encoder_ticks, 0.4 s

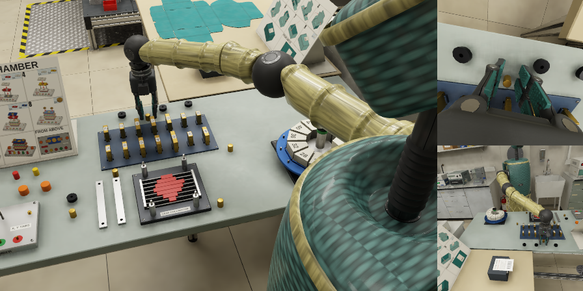R joints 89 3 72 31 105 81 -129, 1027 -25 26, -1 -1 -100, -39 -92 1, 31. Torso joints 649. Base. Camera -159 391 899, 66 -39 -64, -51 -86 -1
3064,2079,2872,2406,3238,2968,577,31,649,0,0,2048

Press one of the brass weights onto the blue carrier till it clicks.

3064,2082,2872,2413,3236,2962,581,10,649,0,0,2048
